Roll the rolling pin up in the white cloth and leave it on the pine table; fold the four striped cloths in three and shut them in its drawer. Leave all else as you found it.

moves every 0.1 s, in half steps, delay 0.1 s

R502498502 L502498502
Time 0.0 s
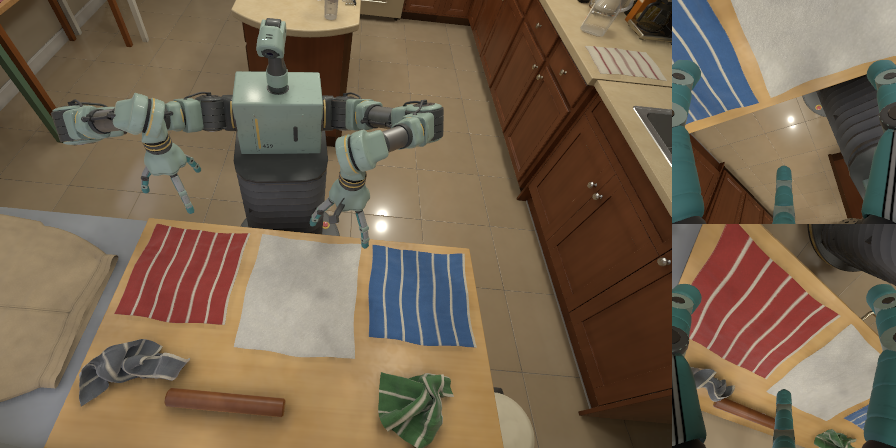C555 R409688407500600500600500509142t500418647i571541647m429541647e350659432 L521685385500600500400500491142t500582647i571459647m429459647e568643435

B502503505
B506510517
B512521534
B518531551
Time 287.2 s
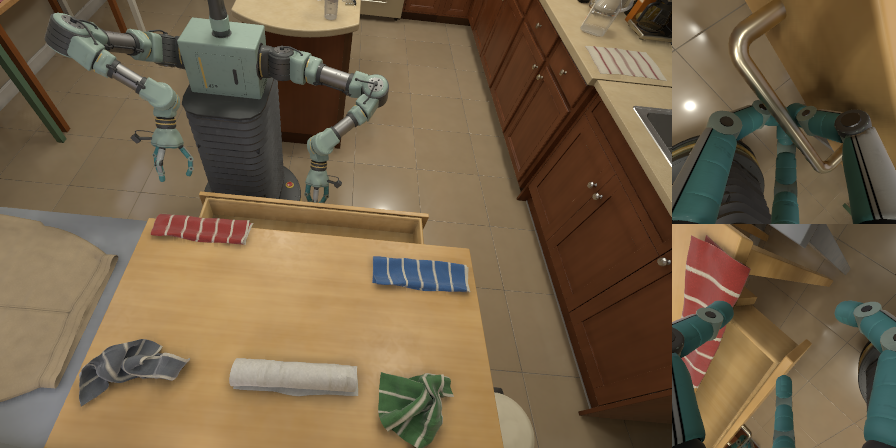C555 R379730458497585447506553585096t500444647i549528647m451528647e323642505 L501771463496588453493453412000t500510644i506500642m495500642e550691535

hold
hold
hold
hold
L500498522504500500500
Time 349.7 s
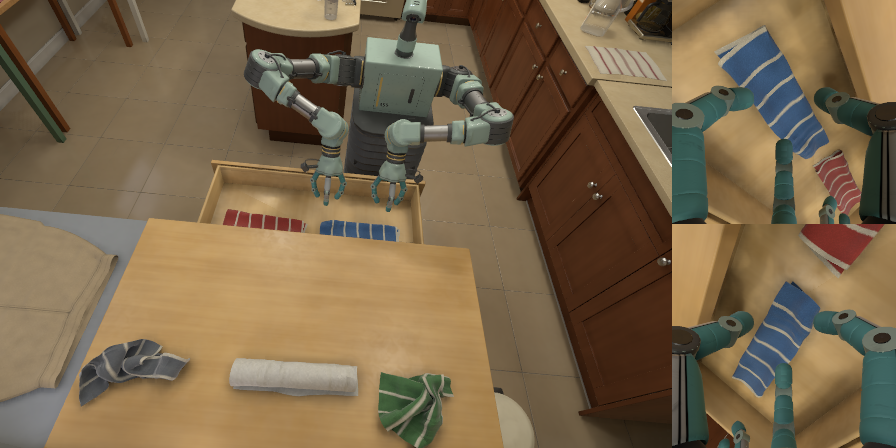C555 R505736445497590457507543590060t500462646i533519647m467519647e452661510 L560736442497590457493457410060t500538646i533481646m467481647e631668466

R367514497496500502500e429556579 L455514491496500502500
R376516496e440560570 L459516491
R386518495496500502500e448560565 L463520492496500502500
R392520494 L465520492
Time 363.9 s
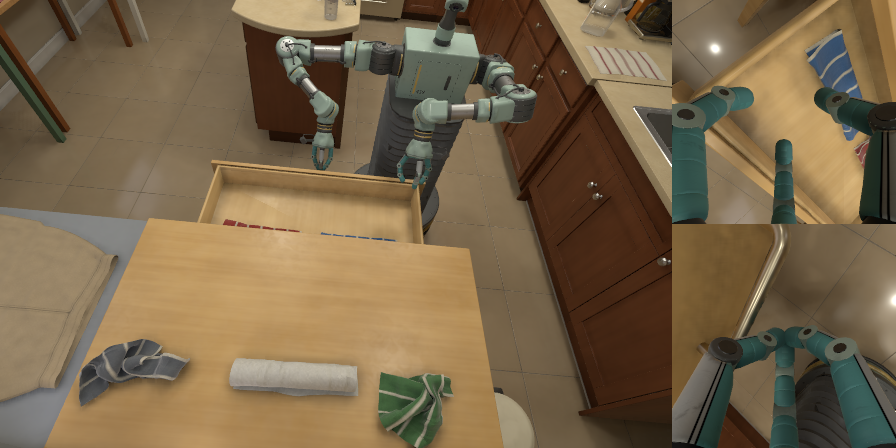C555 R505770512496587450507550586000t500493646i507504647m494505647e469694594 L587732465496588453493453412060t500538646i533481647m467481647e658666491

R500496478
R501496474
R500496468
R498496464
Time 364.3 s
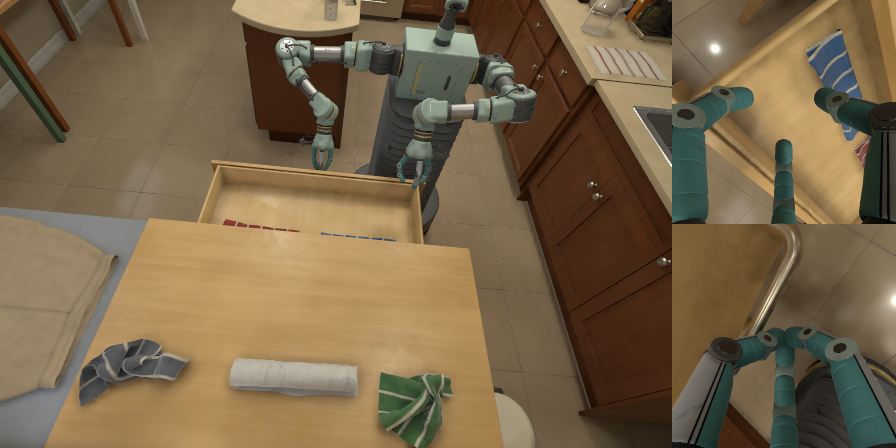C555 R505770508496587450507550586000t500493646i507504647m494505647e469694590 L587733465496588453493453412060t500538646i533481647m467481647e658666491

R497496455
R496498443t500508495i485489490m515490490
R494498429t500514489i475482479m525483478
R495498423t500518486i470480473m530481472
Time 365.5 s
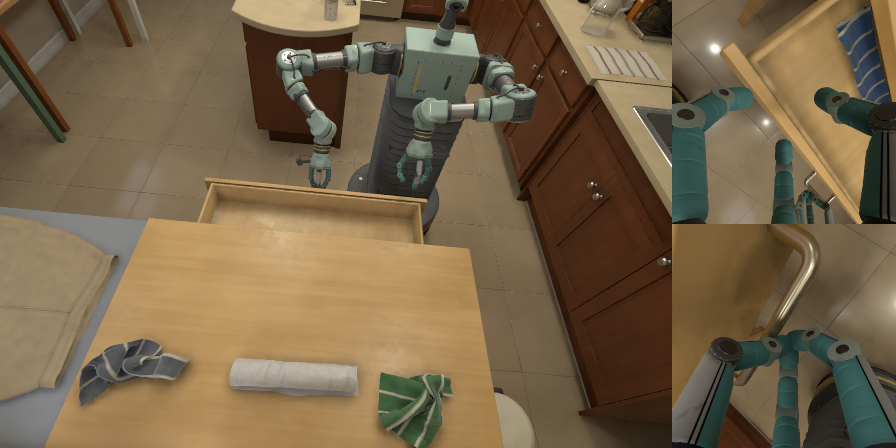C555 R503770479496587451507549587000t500501640i505507645m495508645e472691561 L587732465496588453493453412060t500538646i533481647m467481647e658666491

R488494392
R488494392i476483477m524483477
R488494394i477483478
R488494396498500502500
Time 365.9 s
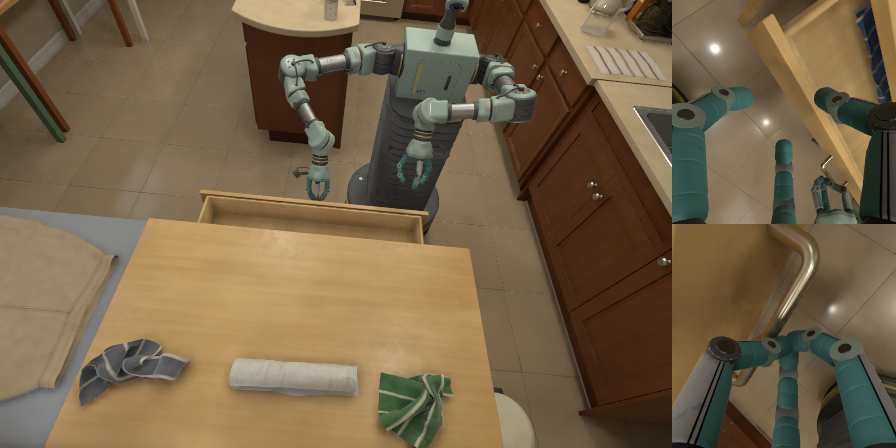C555 R502770464497587450507550586000t500501638i506507644m495508644e477690550 L587732465496588453493453412060t500538646i533481647m467481647e658666491

R489494400i478483479m524483478
R489494404i478484479
R490494410
R491496417
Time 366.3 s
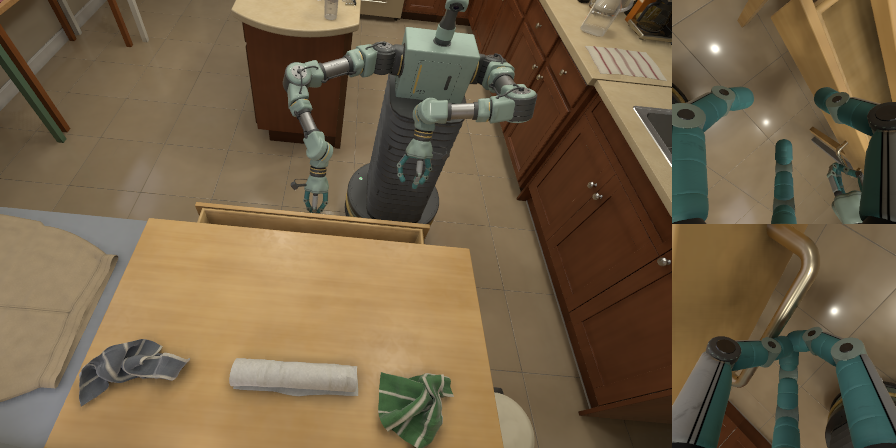C555 R500770450496586450507550586000t500501638i506507643m496508644e482691539 L587732465496588453493453412060t500538646i533481647m467481647e658666491

R492496427
R493496435e538506446
R492496445i477484480
R493496451
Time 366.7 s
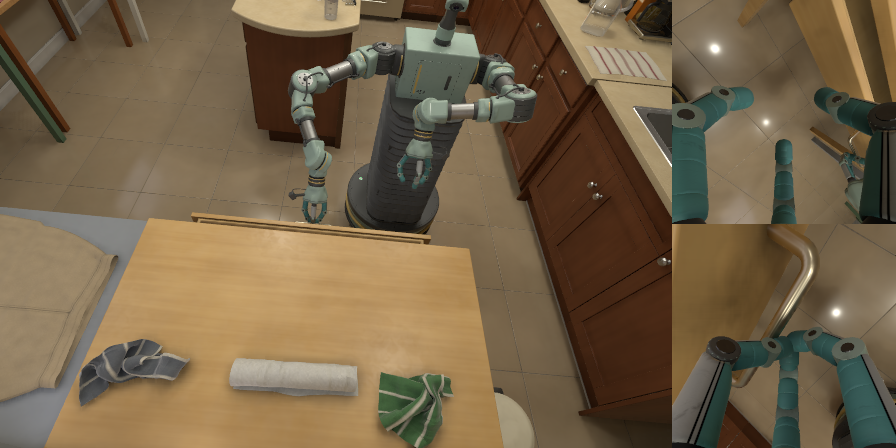C555 R500770440496586450507551586000t500501638i506507643m496508644e487691532 L587732465496588453493453412060t500538646i533481647m467481647e658666491

R493496455m524483479
R495496459498500500500
R494496461
R494496465i477485480
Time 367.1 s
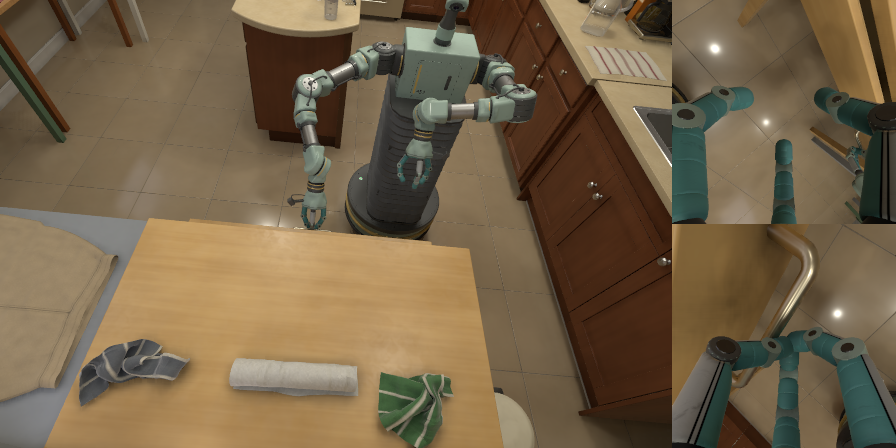C555 R499770435496586450507551586000t500501638i506508643m496508644e490692528 L587732465496588453493453412060t500538646i533481647m467481647e658666491

R495496469498500502500
R495496473
R496496479i477484480
R496496483
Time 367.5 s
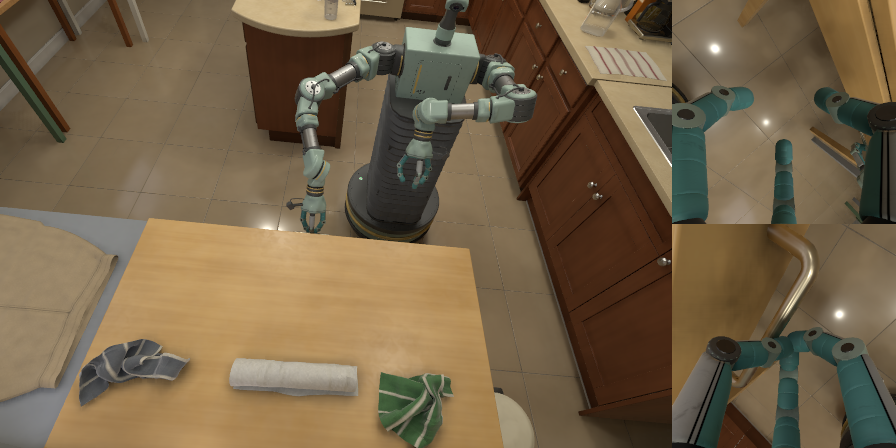C555 R499770430496586449506551586000t500501638i506508643m496508644e493693525 L587732465496588453493453412060t500538646i533481647m467481647e658666491

Ri478484480
hold
Ri478483480
Ri478484480
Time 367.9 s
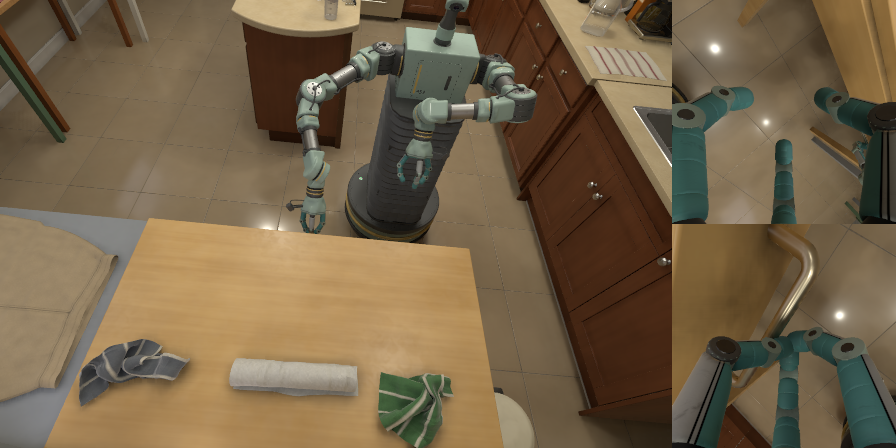C555 R499770429496586449506551586000t500501638i506508643m496509644e493694525 L587732465496588453493453412060t500538646i533481647m467481647e658666491

Rm525484479
hold
hold
Ri478483480
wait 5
Ri478482479
hold
hold
hold
Ri478483479
Ri478483479
Ri478483480
hold
hold
Ri478484480
hold
hold
Ri477484480
hold
hold
R497496492i478483480
R497496490
R498496486
R496496483
R496496479
R496496479
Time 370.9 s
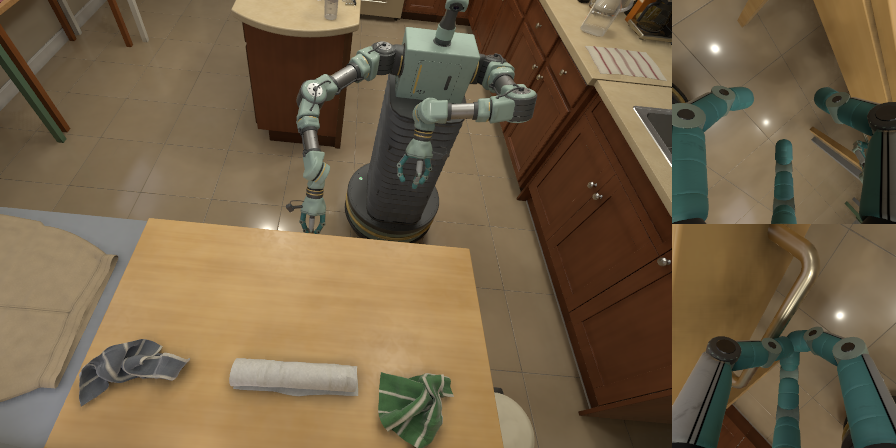C555 R499770428496586449506551586000t500501638i506508643m496509644e495694524 L587732465496588453493453412060t500538646i533481647m467481647e658666491

R496496481i478482480
R496496483
hold
Ri478483480
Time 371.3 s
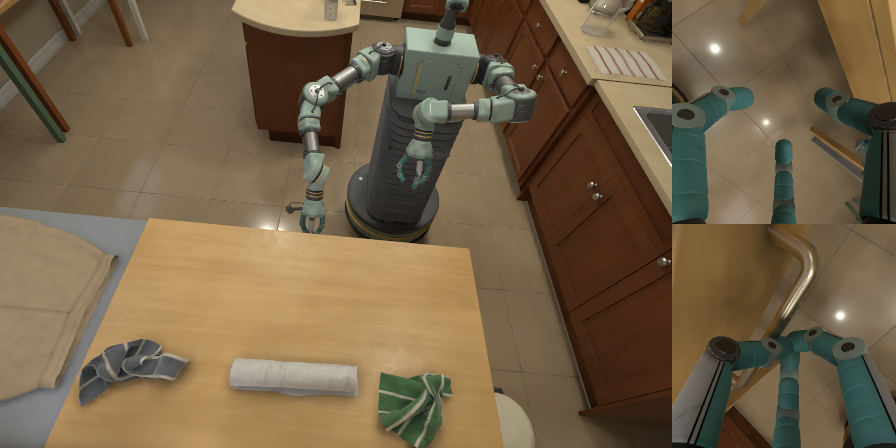C555 R499770426496586449506551586000t500501638i506507643m496509644e496695522 L587732465496588453493453412060t500538646i533481647m467481647e658666491

R497496492
hold
Ri478482480
Rt500510492
hold
hold
hold
hold
hold
Ri479481480
Ri479481479
hold
hold
Rm525483480
Ri478482480
hold
hold
Rm524483479
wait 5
Ri479481479
hold
hold
Ri478482480
hold
hold
R498496498
R499496506t500510492i478483480
R500494516 L506498499
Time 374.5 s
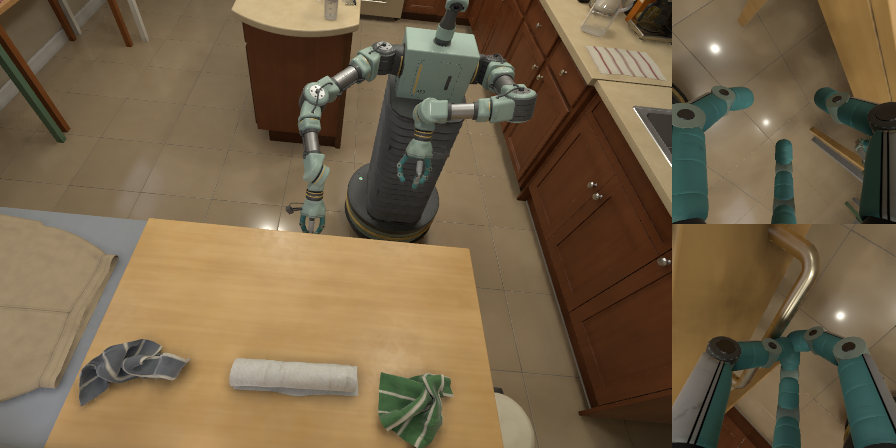C555 R499770426496586449506551586000t500501637i507507643m496509644e496695522 L587732465496588453493453412060t500538646i533481647m467481647e658666491

R503494527 L508496499
R506492535t500507494i483487487m519487486 L514494500500498500500
R510492539t500507494i487490491m516491490 L518494500
R512488536t500499499i494495496m508496496 L520492498
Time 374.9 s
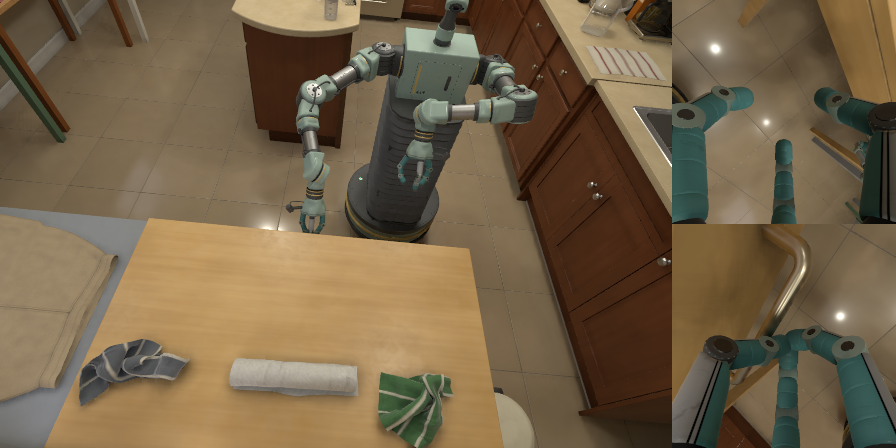C555 R499770429496586448506552585000t500498639i507505643m496507644e492693526 L588732464496588453493453412060t500538646i533481647m467481647e659665491

R515484530t500484503i508504502m492505502 L525492495
R522466521498500500500t500475505i518510505m481511505 L537490490498500502500
R530444517t500477505i518511505m481511505 L552486486496500502500
R545416515496500500500t500488503i512507503m486507503 L571480480494500501500
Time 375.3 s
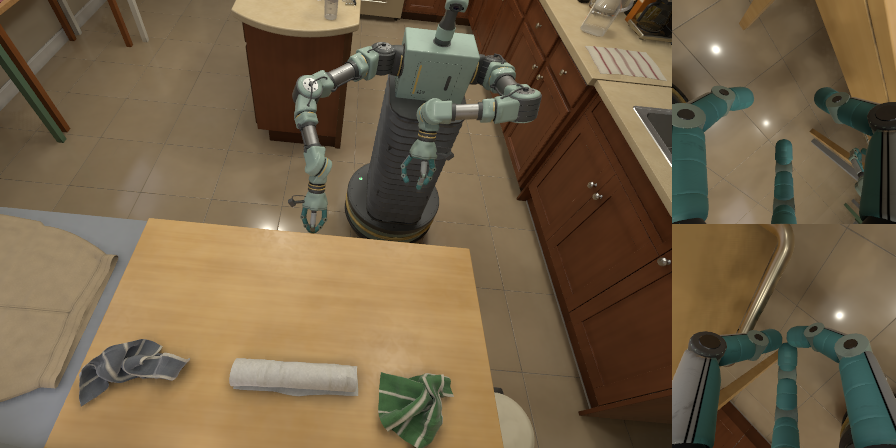C555 R500768433496585448506552585014t500484642i513508645m490510646e490691528 L591732464497588453493453412060t500538646i533481647m467481647e662665491

R557394512496500500500t500497501i504502500m495501500e497442508 L583476475492500501500
R567380510496500500500t500501501i499499499m499498499e504432504 L594472472
R574376506496500502500t500493501i506503499m493502499 L600472469494500499500
R580388503496500502500t500487501i511506500m488506499 L598472469494500499500
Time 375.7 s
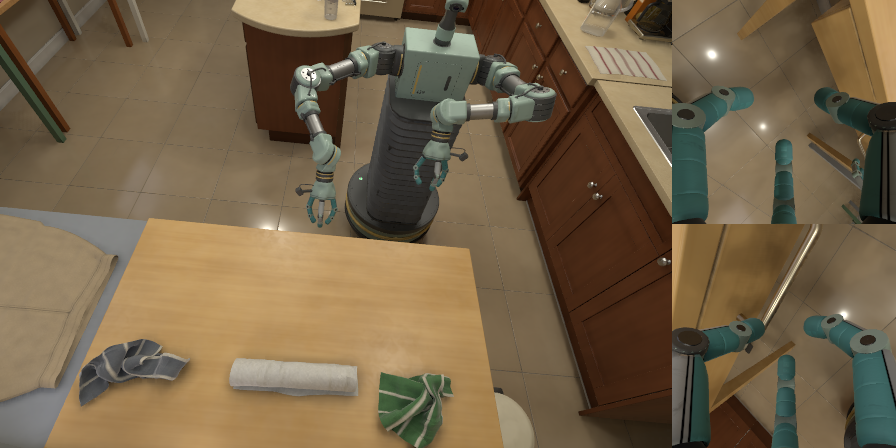C555 R509752435496584446507554584039t500473645i524514647m478515648e489680531 L604728459496586450494449414060t500538646i533481647m467481647e678663492

R582406501496500502500t500489501i510506500m489505499 L590474470494500499500
R585430499496500500500 L582476471494500501500
R587446498494500499500i502501500m498500500 L574480472
R591458496 L569482474496498500500
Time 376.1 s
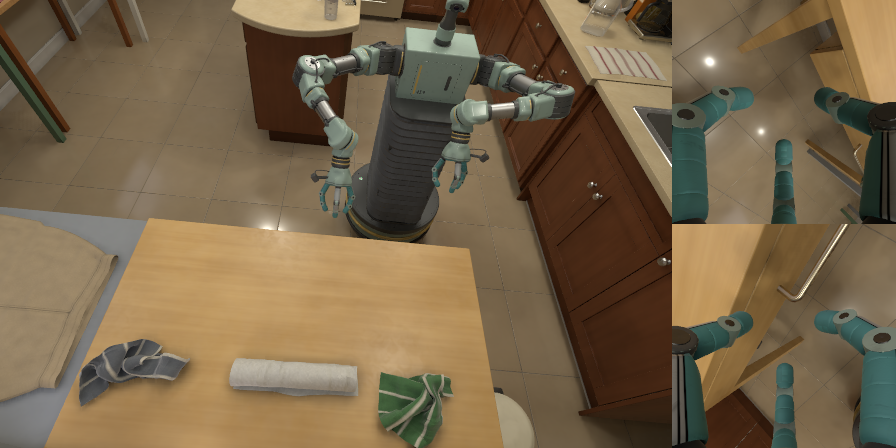C555 R520739435496583444506556583062t500461646i534519647m467520647e491674529 L616725455496585447493447415060t500538646i533481647m467481647e688661494

R597462495494500501500i499500500 L565482473496498500500
R603464493e551472455 L565482475
R609468494494500501500t500501500i499499499m501499499e558472452 L563482473496500502500
R614470493 L561482473
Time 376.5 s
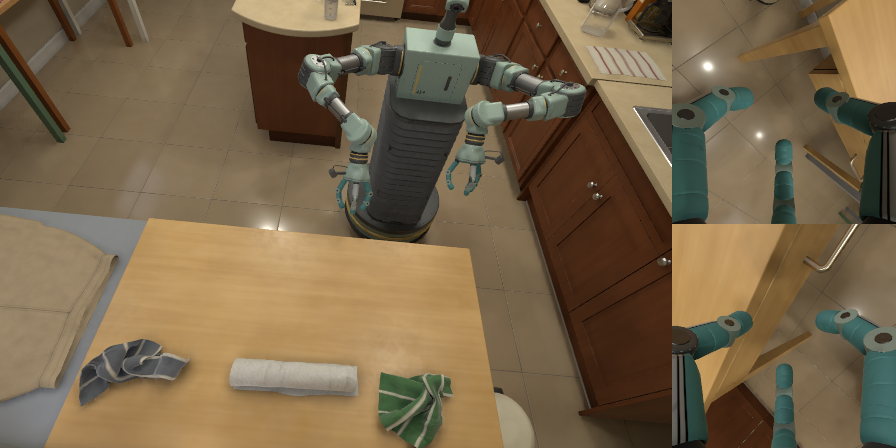C555 R536732434495581442506558581062t500461646i534520647m467520647e499668523 L628722450496584446494445416060t500538646i533481647m467481647e700661497

R619474493494500499500 L559484472496500502500
R625474494 L557484474496500500500
R630476492494500499500 L555484474496500500500
R636480493 L551486474496500500500
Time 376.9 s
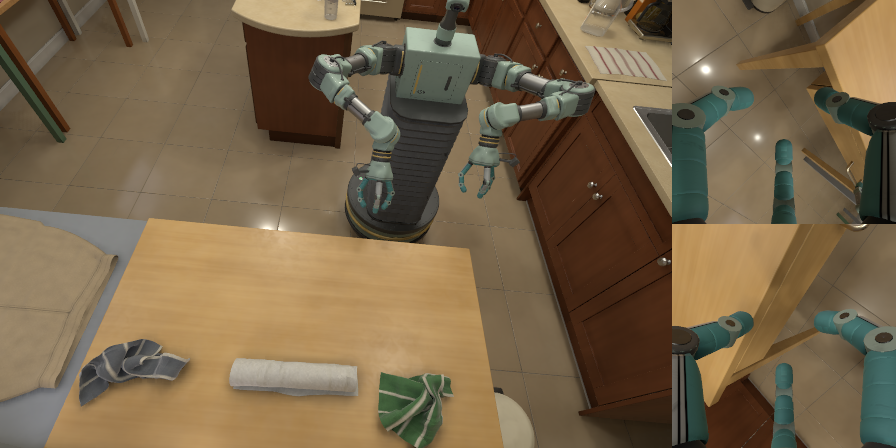C555 R552729432495580440506560579060t500462646i533519646m468519646e507666517 L636720446496583444494444417060t500538646i533481647m467481647e706662500

R640482492494500501500e605484443 L551486474
R646486492e615488444 L547488473496500500500
R646488490494500501500e620490449 L543488473
R630492492 L535490478496500500500
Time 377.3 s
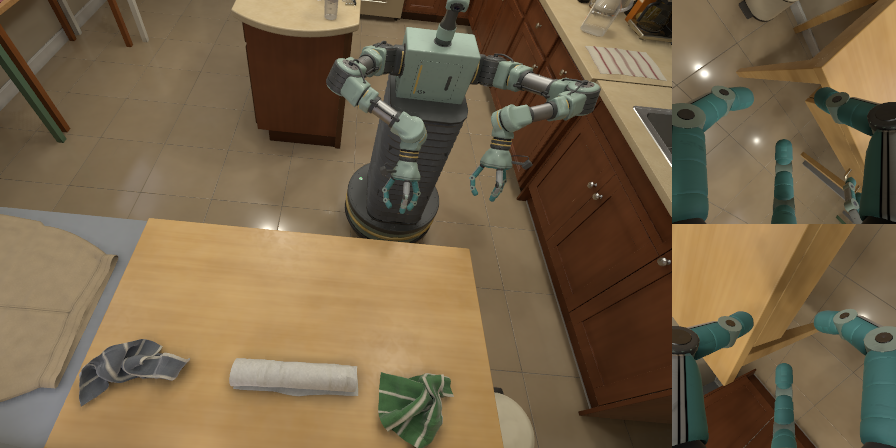C555 R577726431495578438506563578060t500462646i533519646m468519646e526662507 L645718441496582443494442418060t500538646i533481647m467481647e713663503

R605494494496500500500 L526492483
R567496497 L515494490
hold
hold
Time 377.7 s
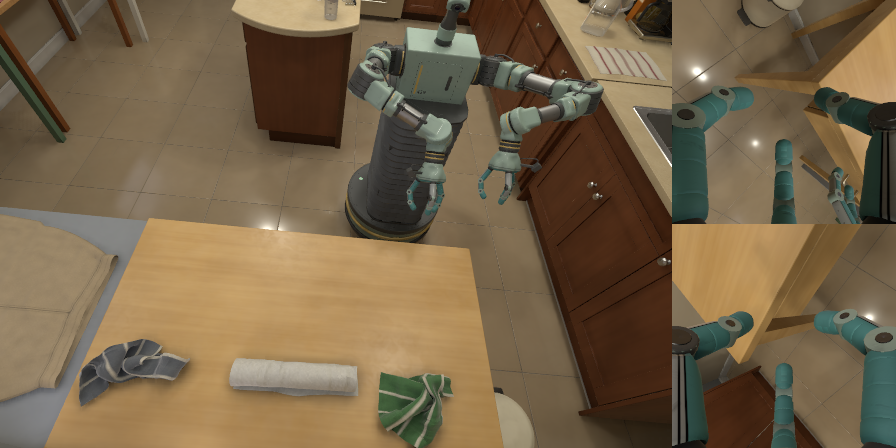C555 R592725429495577436506564577060t500462646i533519646m468519646e537662503 L649717438496581442494441419060t500538646i533481647m467481647e714664504

hold
L498496504
hold
hold
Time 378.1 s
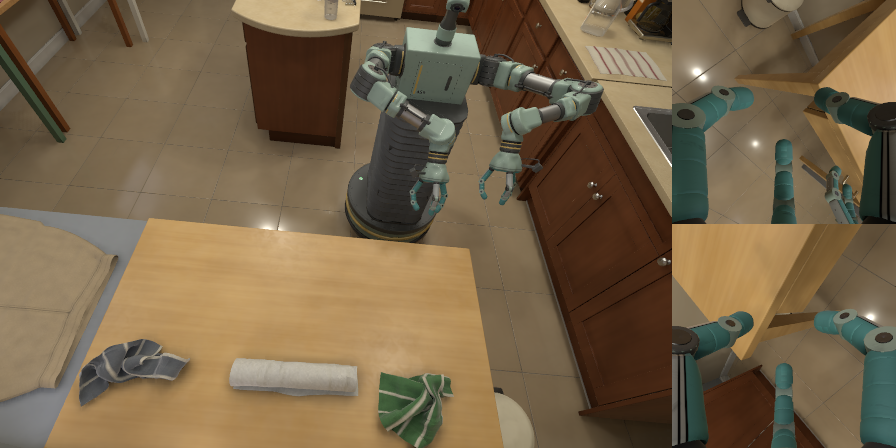C555 R594725429495577436506564577060t500462646i533519646m468519646e538662503 L650717438496581442494441419060t500538646i533481647m467481647e715664504

hold
R496498504 L496496504
hold
hold
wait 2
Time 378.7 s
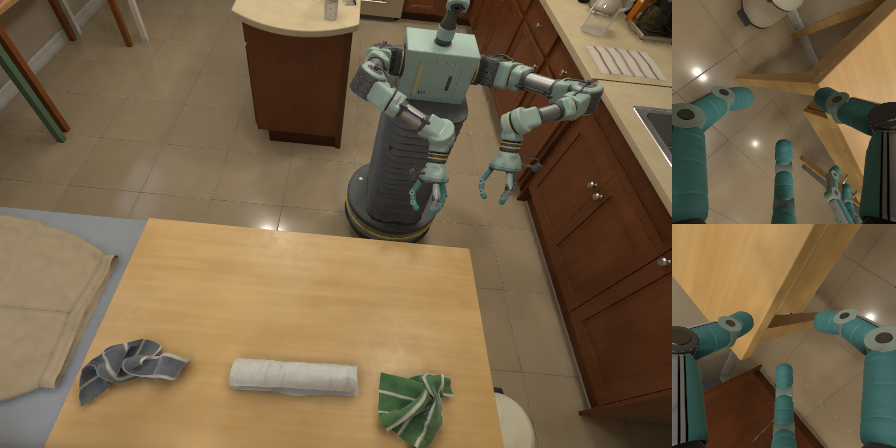C555 R593725429495577436506564577060t500462646i533519646m468519646e538662503 L649717438496581442494441419060t500538646i533481647m467481647e714664504

hold
B503499500
B508498500
B515496500
B521494500
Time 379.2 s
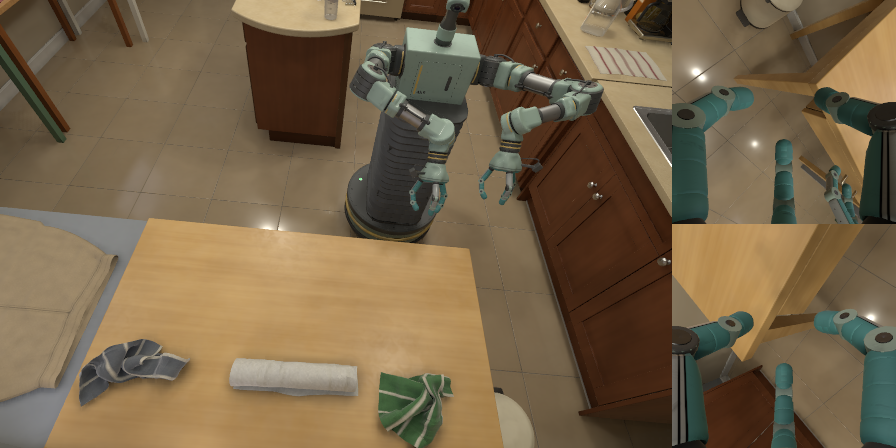C555 R592725427495577436506564576060t500462646i533519646m468519646e537662500 L648717436496581441494441419060t500538646i533481647m467481647e713664501

B527492500
B532491500
B537490500
B542489500
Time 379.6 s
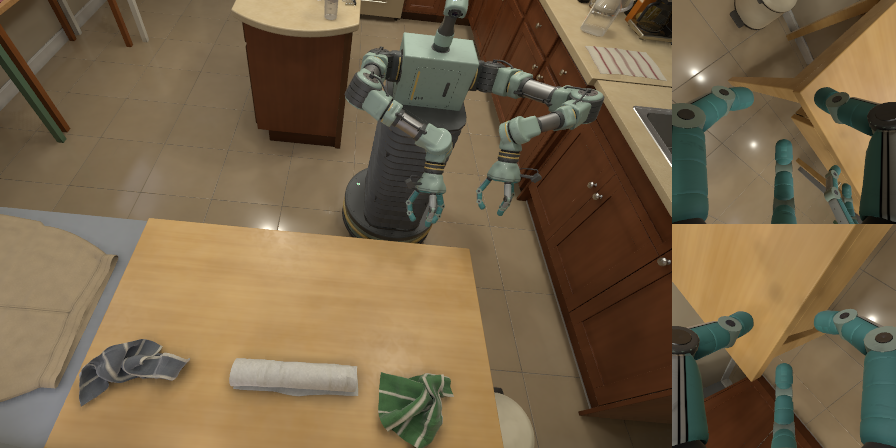C555 R588726415495577436506564577060t500462646i533519646m468519646e532662488 L644717423496581442494441419060t500538646i533481647m467481647e709664489

B547487500
B550486500
B553485501
B555485500
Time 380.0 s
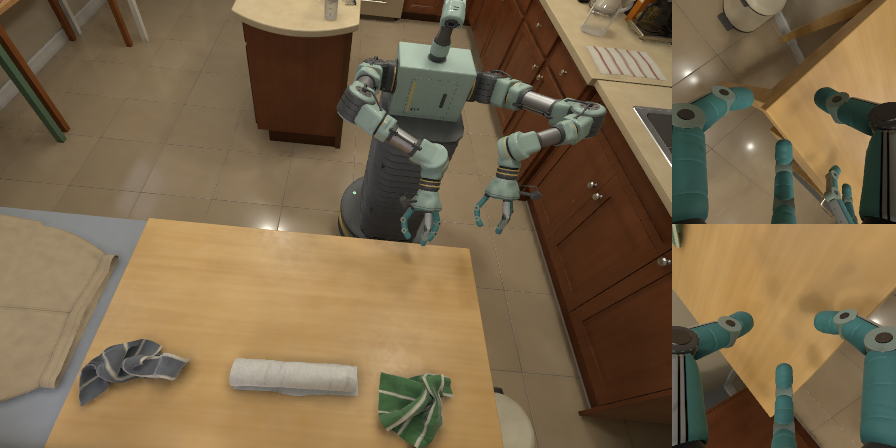C555 R582726398495577436506564577060t500462646i533519646m468519646e527662474 L638717406496581442494441419060t500538646i533481647m467481647e704664475

B557484500
B558484500
B559484501
B559484500
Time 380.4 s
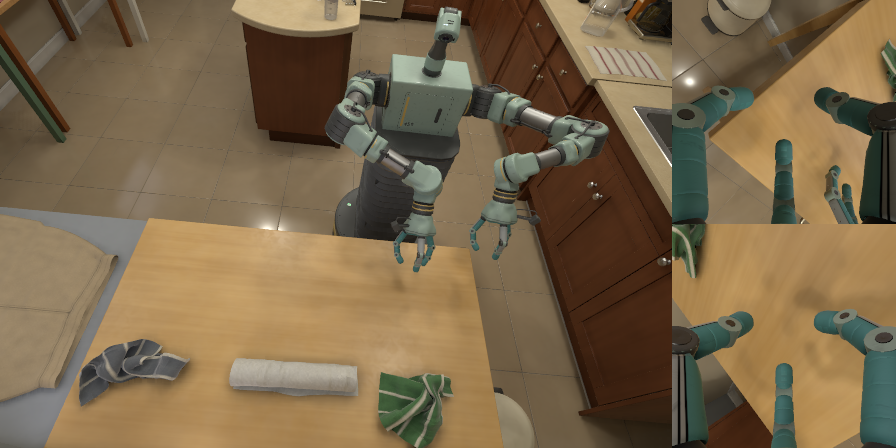C555 R573725373495577436506564577060t500462646i533519646m468519646e517662446 L629717381496581441494441419060t500538646i533481647m467481647e694664448

B558484500
B556484500
B553485501
B550486500
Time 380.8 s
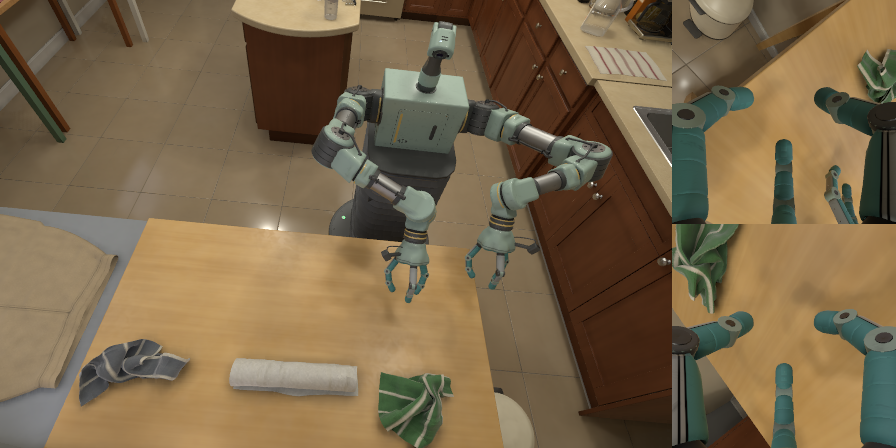C555 R566726353495577436506564577060t500462646i533519646m468519646e511662429 L622717361496581442494441419060t500538646i533481647m467481647e688664431

B547487500
B543488500
B538490500
B533491500
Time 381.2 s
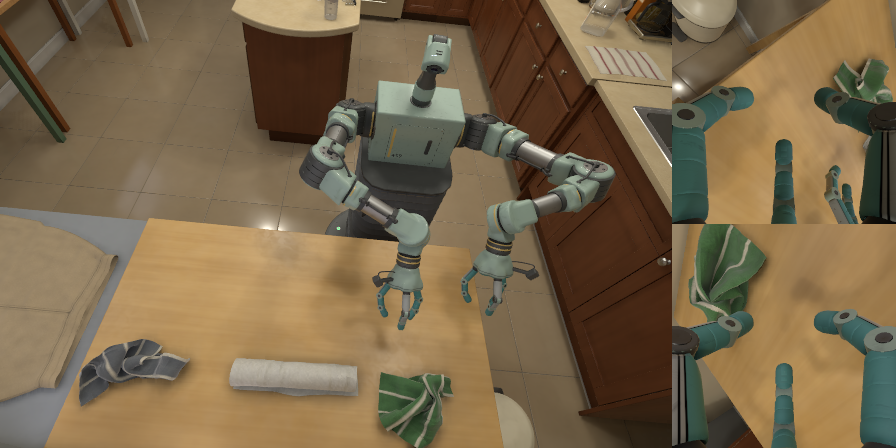C555 R558726333495577436506564577060t500462646i533519646m468519646e503662407 L614717342496581442494441419060t500538646i533481647m467481647e680663409

B528493500
B522494501
B516496500
B509497500
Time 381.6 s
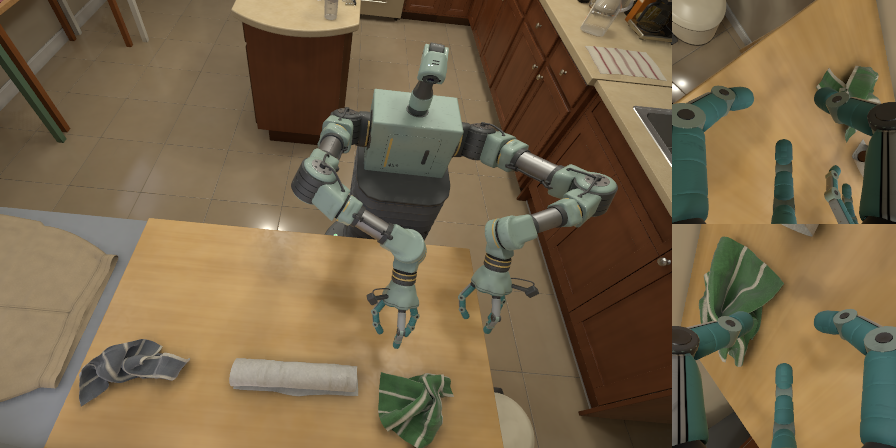C555 R555726324495577436506564577060t500462646i533519646m468519646e500662398 L611717332496581442494441419060t500538646i533481647m467481647e677663399

hold
hold
hold
hold
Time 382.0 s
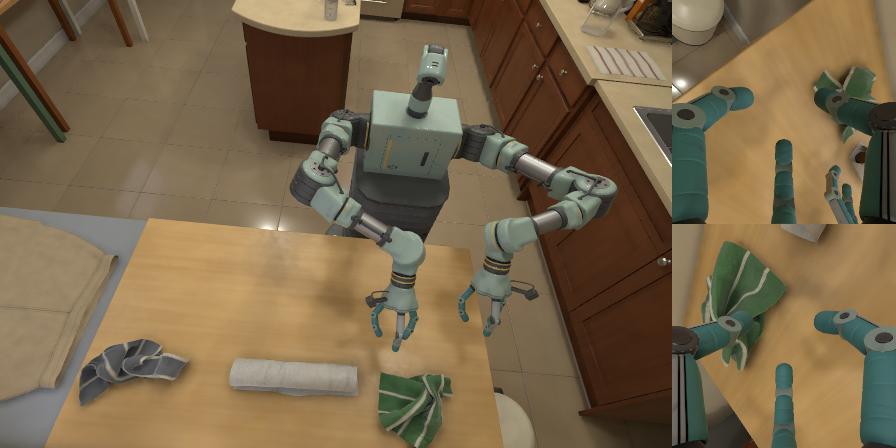C555 R555725324495577436506564576060t500462646i533519646m468519646e499662397 L611717332496581441494441419060t500538646i533481647m467481647e676663399

hold
hold
hold
hold
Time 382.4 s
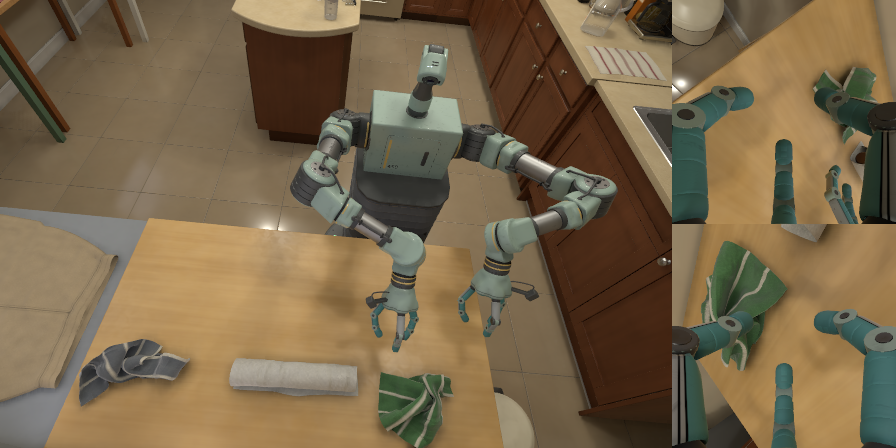C555 R555726323495577436506564577060t500462646i533519646m468519646e499662397 L611717332496581442494441419060t500538646i533481647m467481647e676664398

R498504496i499500500m501499500
R499512488t500509500i492496500m508495500
R501524474t500511500i490495500m510494500
R500530466t500511500i490494500m510494500
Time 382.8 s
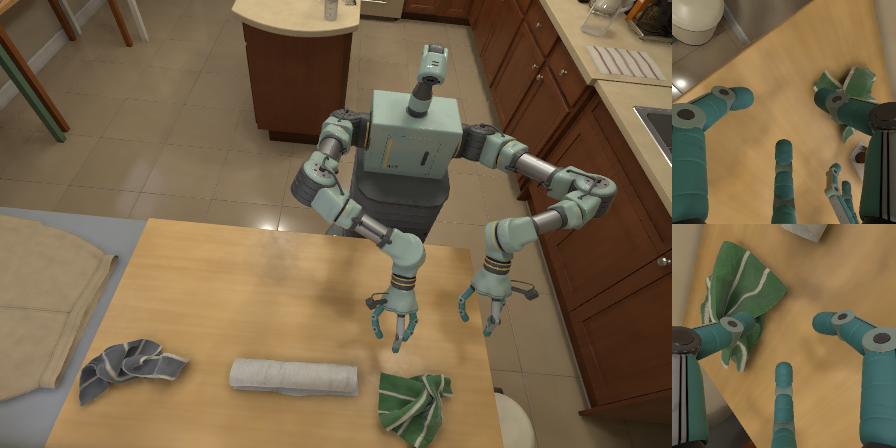C555 R555727322495577436506564577047t500469646i528516646m473516647e500664396 L611717332496581441494441419060t500538646i533481647m467481647e676664398

R500532462t500510500i490494500m509495500
R500534464t500505498i492496497m508495497
R502530468t500501500i498499500m502499500
R501530472t500503499i495497498m505497498
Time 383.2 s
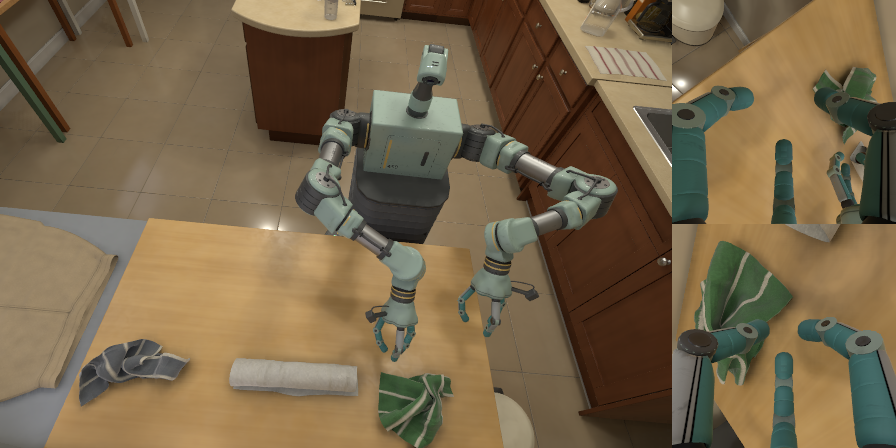C555 R555732316495577436506564577027t500477645i519511645m482510645e502668394 L611717332496581442494441419060t500538646i533481647m467481647e676664398

R499526476t500513496i485491493m515491493
R498526482t500501501i501500501m499501501
R500522486t500506498i492495497m509495496
R499522490t500495503i508505504m492505504
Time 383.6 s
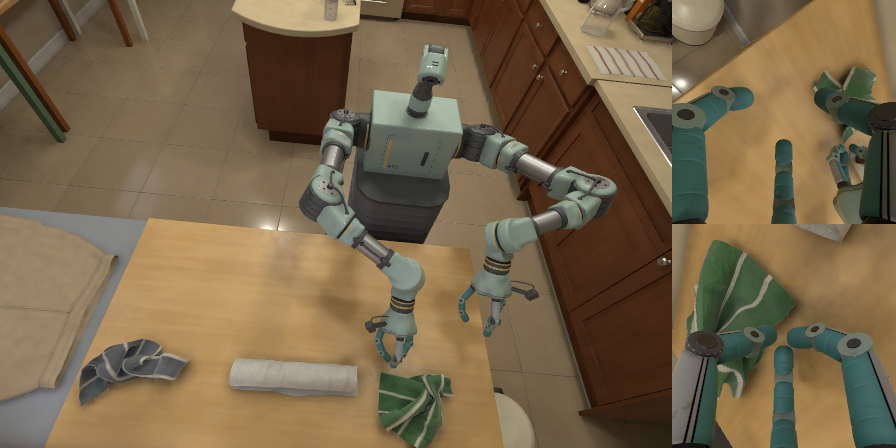C555 R556737312495577436506564577015t500482645i513507644m488507644e505674392 L611717332496581442494441419060t500538646i533481647m467481647e676664398

R499518492t500497502i505503503
R497514492
R499510492
R499506490
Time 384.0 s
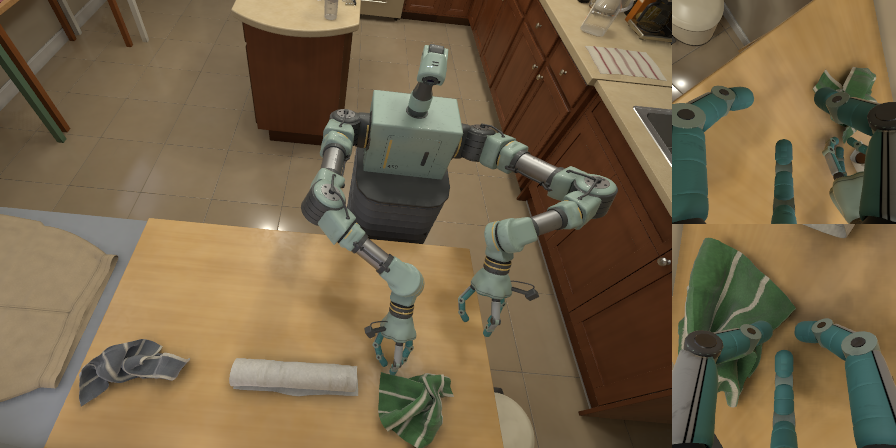C555 R556740310495577436506564577024t500479647i518510647m483510646e506676392 L611717332496581442494441419060t500538646i533481647m467481647e676664398

R499502490
R497498488
R497498488
R497498488
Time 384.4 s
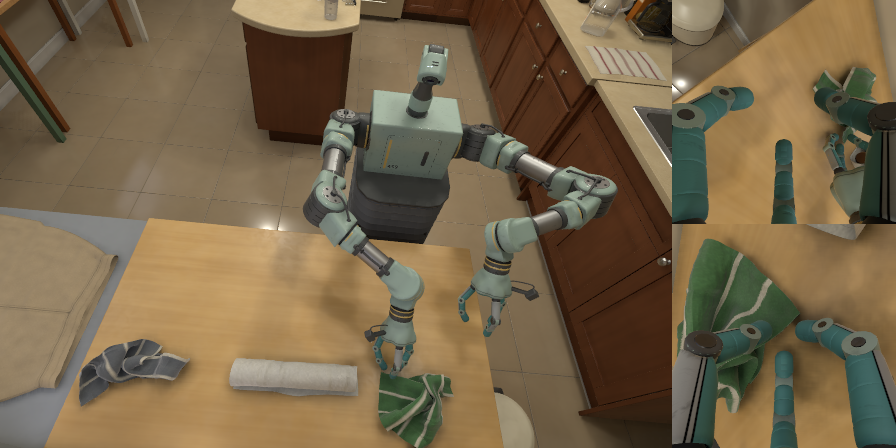C555 R556741308495577436506564577025t500479647i518510647m482510646e508677391 L611717332496581441494441419060t500538646i533481647m467481647e676664398

R497498488
R497498488
R497498490i501501500
R497498492
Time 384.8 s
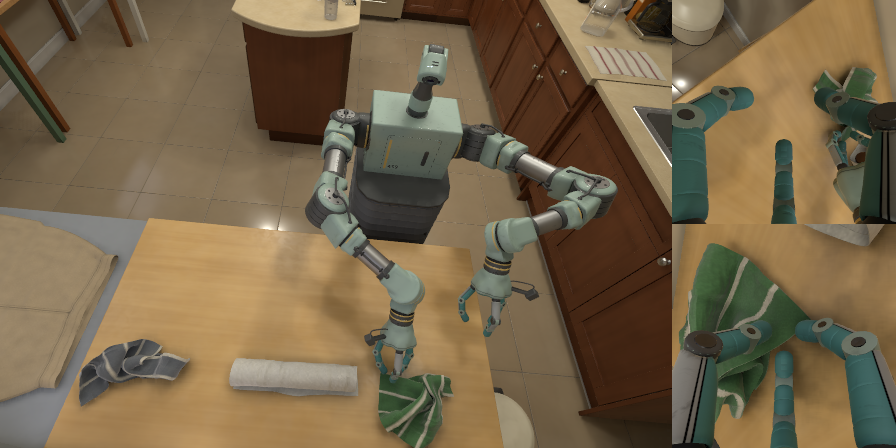C555 R556741306495577436506564577025t500479647i518510647m482510646e509678391 L611717332496581441494441419060t500538646i533481647m467481647e676664398

hold
hold
R498498500
hold
hold
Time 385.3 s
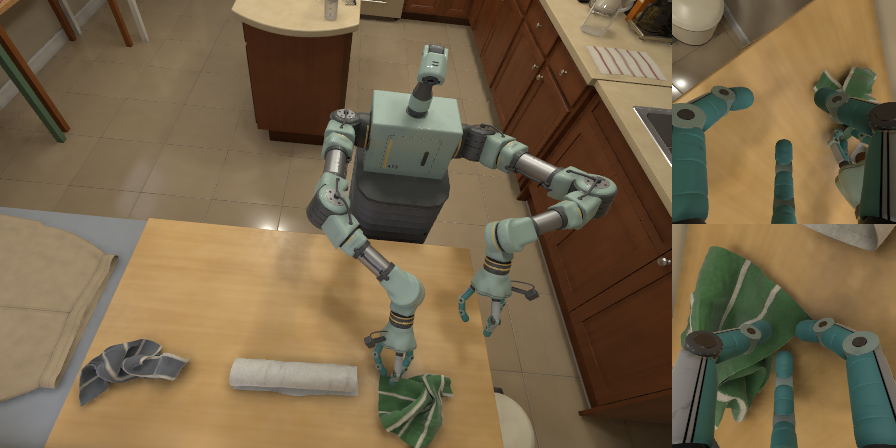C555 R555741304495577436506564577025t500479647i518510646m482510646e510679391 L611717332496581441494441419060t500538646i533481647m467481647e676664398

Ri501501501
R498498502500504500500m499500501
R498498502500512500500i501502501
R498498500500520500500
R500498500498524500500
